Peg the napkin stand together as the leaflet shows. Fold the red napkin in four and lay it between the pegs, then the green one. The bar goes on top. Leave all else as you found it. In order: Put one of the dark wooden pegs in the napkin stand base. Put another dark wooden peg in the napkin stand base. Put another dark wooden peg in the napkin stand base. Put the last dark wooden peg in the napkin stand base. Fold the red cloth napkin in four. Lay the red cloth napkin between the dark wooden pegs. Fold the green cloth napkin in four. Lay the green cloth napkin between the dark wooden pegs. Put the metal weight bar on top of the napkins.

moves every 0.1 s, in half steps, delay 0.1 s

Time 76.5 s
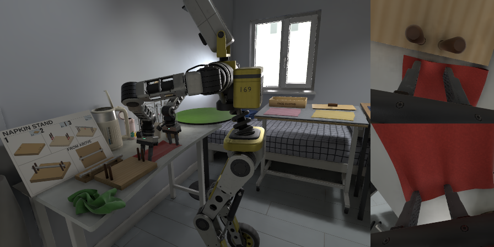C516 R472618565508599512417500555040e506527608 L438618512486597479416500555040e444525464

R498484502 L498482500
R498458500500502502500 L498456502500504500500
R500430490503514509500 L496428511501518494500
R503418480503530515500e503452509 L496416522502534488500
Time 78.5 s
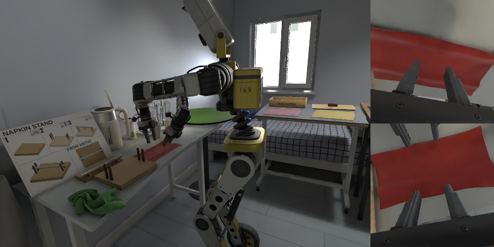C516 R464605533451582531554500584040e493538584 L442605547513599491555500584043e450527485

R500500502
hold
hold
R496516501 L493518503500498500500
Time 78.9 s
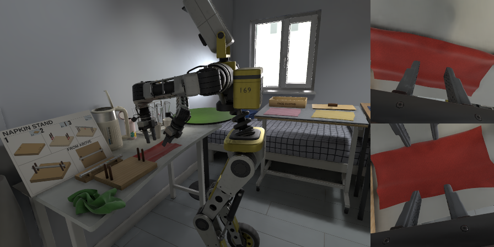C516 R464605533452582531554500584040e494538585 L442605547513599491555500584043e450527485

R491534505500498500500 L484538507500496498500
R493544505 L484546507500496498500
R495542503500498500500 L489544506
R498538502 L495540503
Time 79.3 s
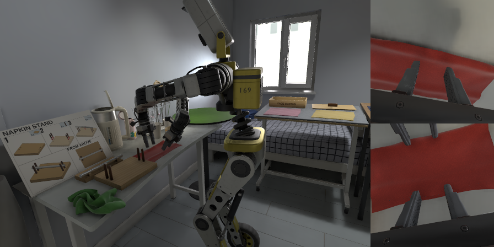C516 R463613534451582531553500585040e495541584 L439614548514599492553500585043e454533489

R500534500 L498534500
R500520500 L500520500
L500506500500498500497
hold
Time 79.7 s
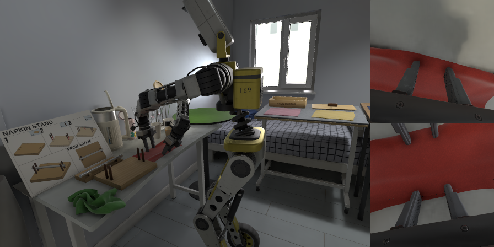C516 R462617534451582531553500585040e495544583 L439618548514599492552500585040e455536491

R500502500 L500502500500500500500
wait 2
L500504500
L500504500500500500503
R500504500
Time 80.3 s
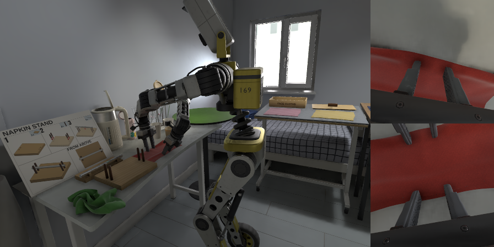C516 R462617534451582531553500585040e495544583 L439618548514599492552500585043e455536491

hold
R500504500500500498492 L500504500500500500492
hold
R500504500498500500492
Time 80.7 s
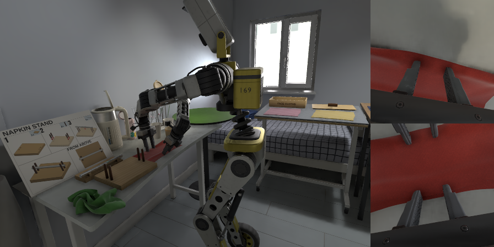C516 R462617534451582531553500585032e495544583 L439618548513599492552500585035e455536491

R500504500498500500492 L500504500500500500492
R500504500500500498492
R500504500500500498492 L500504498500500500492
R500504500500500498492
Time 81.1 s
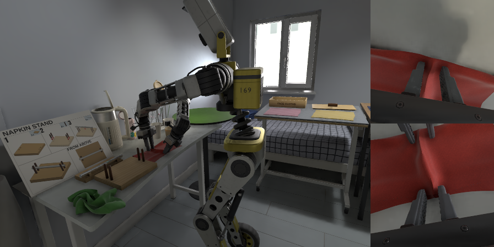C516 R462617534451582530553500585017e495544583 L439618548513599492552500585020e455536491

R502504502500500500493 L500504498500500498492
R502504502500500500495
R500504500500500498496 L500504500500500500495
R500504500498500498497
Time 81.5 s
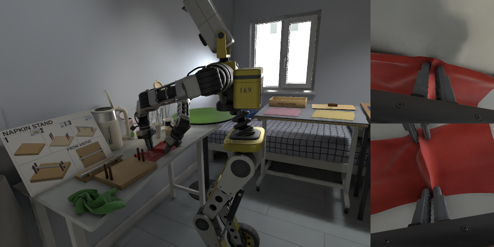C516 R462617534451582531553500585004e495544583 L439618548513599492552500585005e455536490

L502504500500500500497
hold
hold
R500504502500500500497
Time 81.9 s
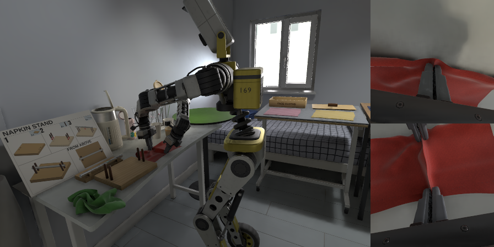C516 R462617534451582530553500585003e495544583 L439618548513599492552500585002e455536490

L500504498498500498497
R500504500500500498500
L500504500500500500500
hold
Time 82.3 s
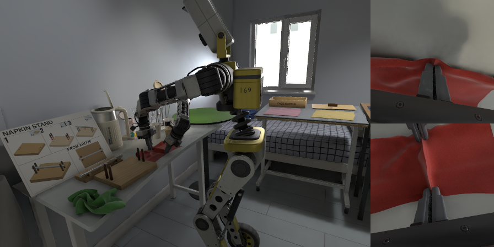C516 R462617534451582530553500585002e495544583 L439618548514599492552500585002e455536491

hold
R502480502500496500500 L500482498500496500500
R504454503500494500500 L501454496500492500500
R503422505500490500500 L499420494500490500500
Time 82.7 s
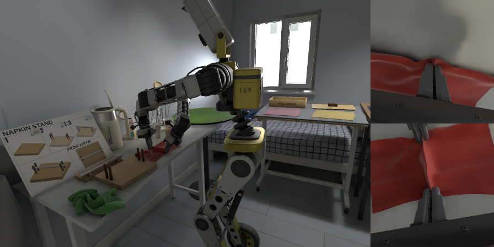C516 R463613534450582529550500586002e495541585 L439614548513599492550500587002e453534488

R505398505500486500500e492434531 L501398492500486498500e475436469
R505388505500486498500e494426532 L500388490498484498500e479430470
R506390501500484498500e499430528 L500388486498484500500e482434466
R508398489500478498500e500436522 L504396468500478500500e479440448
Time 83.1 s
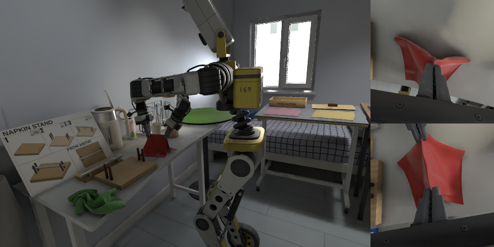C516 R464589535448582523540500592002e494526592 L439590546514599494540500592002e448519481

R510406475500470498500e500442512 L505406448500470500500e479444425
R511422459500464498500e497450504 L509422424500464500500e482450407
R513438449498460498500e494458497 L510436410498460500500e490454395
R514444444498458498500 L511444404498458498500
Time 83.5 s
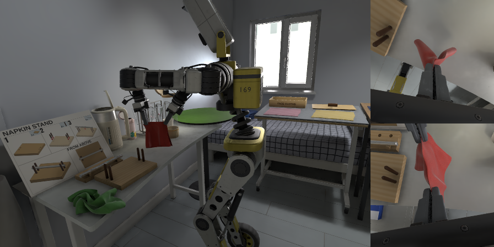C516 R467572527445583509515500599002e494515593 L440572530514599498515500599002e444508461

R512446441500458500500 L511446402500458498500
R510450441500456502500 L511450400498456498500
R509456439498456502500 L512458399496456497500
R501474435496454497500 L512476395496454497500e533488392
